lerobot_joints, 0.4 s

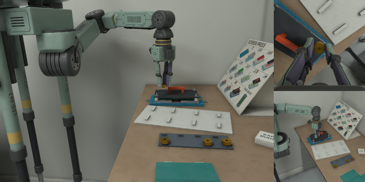R joints -102 110 80 122 67 87 -164, 535 235 104, 0 -1 -100, -61 -79 1, 23. Torso joints 604. Base. Camera 762 -627 339, -36 89 -29, 93 36 -4
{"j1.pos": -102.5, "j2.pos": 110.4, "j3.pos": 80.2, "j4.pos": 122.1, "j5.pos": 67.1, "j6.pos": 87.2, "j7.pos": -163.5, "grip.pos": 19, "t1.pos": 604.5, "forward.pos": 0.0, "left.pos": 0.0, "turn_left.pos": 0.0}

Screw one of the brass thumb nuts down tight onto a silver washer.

{"j1.pos": -112.2, "j2.pos": 108.3, "j3.pos": 82.5, "j4.pos": 118.8, "j5.pos": 70.3, "j6.pos": 87.7, "j7.pos": -163.6, "grip.pos": 11, "t1.pos": 604.3, "forward.pos": 0.0, "left.pos": 0.0, "turn_left.pos": 0.0}
